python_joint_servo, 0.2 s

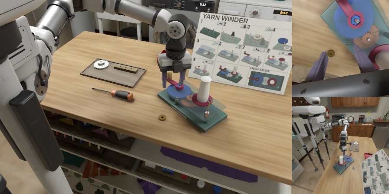R joints -18 107 99 108 76 76 -120, 628 -276 945, -1 0 -100, 53 -85 -1, 54. Torso joints 665. Base. Camera -60 -451 1470, 71 29 -64, 37 -93 -1
arm.servo_j([-0.311, 1.872, 1.735, 1.890, 1.321, 1.332, -2.086])
arm.gripper.move(0.054)
torso.move(0.665)
base.move(0.000, 0.000, 0.000)

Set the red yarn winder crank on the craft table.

arm.servo_j([-0.261, 1.878, 1.772, 1.723, 1.290, 1.338, -2.301])
